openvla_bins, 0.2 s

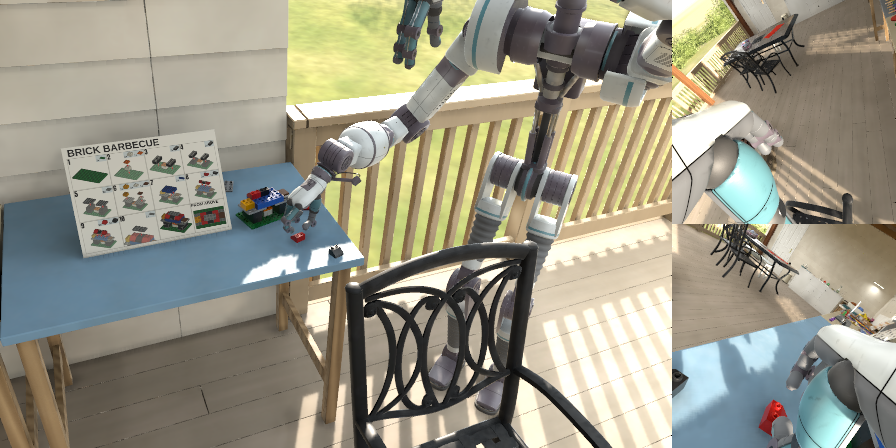R -115 20 1741, -24 89 39, -66 15 -74, 22, tips 24 28 133, 25 88 135, 9 54 93. L 158 -332 1100, -7 83 56, 53 -44 72, 119, tips 21 14 152, 30 -130 154, 6 -130 154. Base. Camera 1803, 7 -83 -56

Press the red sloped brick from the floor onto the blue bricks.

128 137 134 128 128 128 47 128 128 128 128 128 128 128 128 128 128 128 128 128 128 128 255 128 128 128 128 128 128 128 128 128 128 128 128
